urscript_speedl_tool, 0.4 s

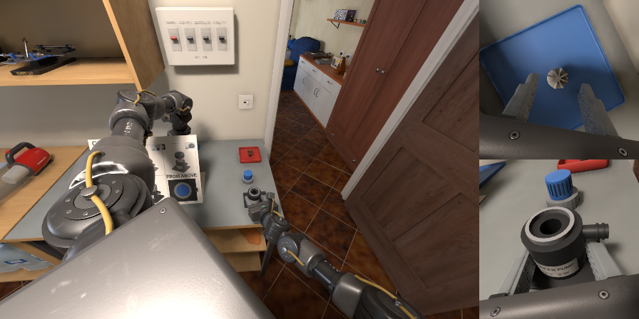R 64 643 457, -29 37 88, 95 0 31, 57. L -333 570 754, -34 91 25, 60 0 80, 50. Base. Head 46 42. Camera 665, 0 67 74, 100 0 0

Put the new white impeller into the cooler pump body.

speedl(in_tool([0.000, 0.000, 0.000, 0.00, 0.00, 0.00]), a=5) # right
rq_move(146) # right
speedl(in_tool([0.003, -0.004, 0.002, 0.00, 0.00, -0.02]), a=5) # left
rq_move(140) # left
set_base([0.000, 0.000, 0.000])
set_head([0.00, 0.00])
